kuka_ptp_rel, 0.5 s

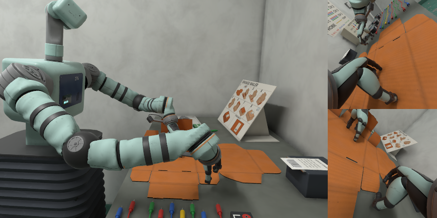R joints 55 34 -16 56 102 -83 -32, 640 -222 26, 9 16 -98, 50 85 18, 19, tips 13 17 90, 14 61 91, 5 37 62. L joints 59 30 -50 92 75 -74 28, 517 -2 13, 1 0 -100, -57 82 0, 49, tips 12 3 103, 12 -81 104, 5 -36 62. Torso joints 238. Base. Camera 540 -849 368, -8 98 -20, 100 8 0

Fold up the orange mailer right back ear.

R: PTP_REL {A1 0.43, A2 -0.28, A3 0.02, A4 -0.98, A5 -0.07, A6 0.09, A7 -0.56}
R: GRIP(21.5)
R: SET_index({index_x -0.5, index_y 2.8, index_z 0.7})
R: SET_middle({middle_x 0.0, middle_y 0.0, middle_z 1.2})
L: GRIP(46.7)
L: SET_thumb({thumb_x 1.4, thumb_y -1.2, thumb_z 0.6})
L: SET_index({index_x 1.0, index_y -0.2, index_z 0.0})
